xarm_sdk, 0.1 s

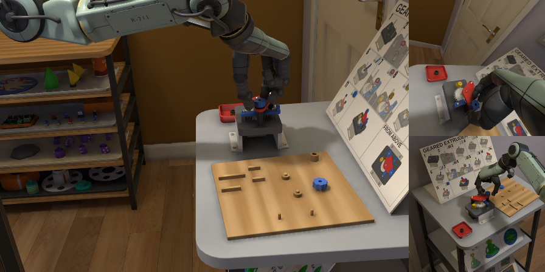R 520 -120 124, 1 0 -100, 92 38 1, 34, tips 19 29 148, 31 83 150, 8 83 149, -14 48 79. Camera 193 -927 483, 22 86 -45, 96 -28 -7
arm.set_servo_cartesian([519.9, -119.9, 124.1, 179.7, 0.2, 112.6])
arm.set_gripper_position(252)
arm.move_thumb(19.2, 29.4, 148.3)
arm.move_index(31.2, 82.7, 149.7)
arm.move_middle(7.9, 82.6, 149.4)
arm.move_ring(-13.5, 48.1, 79.2)

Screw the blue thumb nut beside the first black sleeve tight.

arm.set_servo_cartesian([520.0, -121.0, 124.0, 180.1, 0.0, 131.1])
arm.set_gripper_position(253)
arm.move_thumb(19.3, 29.5, 148.4)
arm.move_index(31.4, 83.4, 149.2)
arm.move_middle(7.9, 82.5, 149.4)
arm.move_ring(-13.5, 48.1, 79.3)
